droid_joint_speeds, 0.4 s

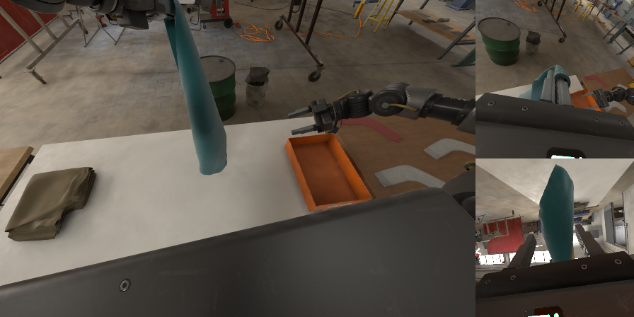R joints 83 74 -102 105 -22 35 53, 498 -312 336, 22 86 -46, -97 21 -8, 70. L joints 110 28 -67 116 -71 -22 -29, 573 31 665, 71 -56 -42, -55 -82 16, 3. Torso joints 916. Base. Head -12 58. Camera 118 -15 778, 52 -11 -85, -21 -98 0

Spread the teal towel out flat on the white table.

[0.00, 0.00, 0.00, 0.00, 0.00, 0.00, 0.00, 0.36, 0.00, 0.00, 0.00, 0.00, 0.00, 0.00, 0.00, 1.00, 0.000, 0.000, 0.000, 0.000, 0.00, 0.00]
